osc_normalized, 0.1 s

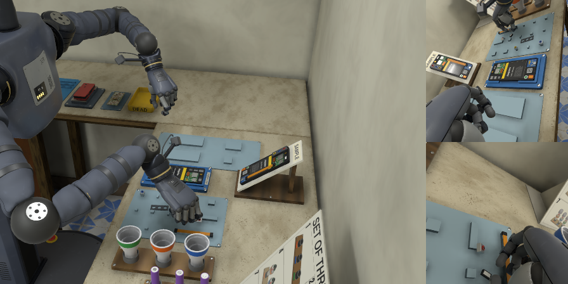R 552 -189 822, 0 -1 -100, 91 -42 0, 4, tips 18 33 106, 18 61 108, 6 43 74, -10 40 66, -21 39 59. L 404 187 922, 0 0 -100, -67 74 0, 23, tips 16 -20 107, 17 -73 108, 6 -43 74, -10 -40 66, -22 -39 59. Base. Camera 714 -1049 1644, -9 83 -55, 99 13 3

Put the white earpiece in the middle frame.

[0.006, 0.011, -0.021, 0.000, 0.000, 0.000, 0.91, 0.000, 0.000, 0.000, 0.000, 0.000, 0.000, 0.000, 0.000, 0.000, 0.000, 0.000, 0.000, 0.000, 0.000, 0.000, 0.000, 0.000, 0.000, 0.000, 0.000, 0.000, 0.52, 0.000, 0.000, 0.000, 0.000, 0.000, 0.000, 0.000, 0.000, 0.000, 0.000, 0.000, 0.000, 0.000, 0.000, 0.000, 0.000, 0.000, 0.000]
